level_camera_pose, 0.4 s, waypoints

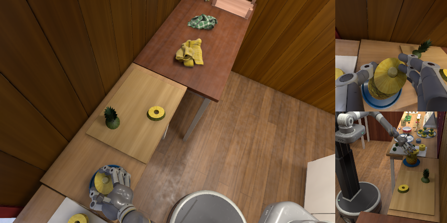R -152 802 119, -58 54 61, 59 -24 77, 56, tips 0 -49 176, 30 27 177, 0 30 177, -30 54 178. Camera 952, 11 87 48, 99 -12 0
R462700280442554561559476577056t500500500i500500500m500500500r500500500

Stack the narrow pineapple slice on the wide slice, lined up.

R462706279442554561559476577040t500513498i500501500m500501501r500478498
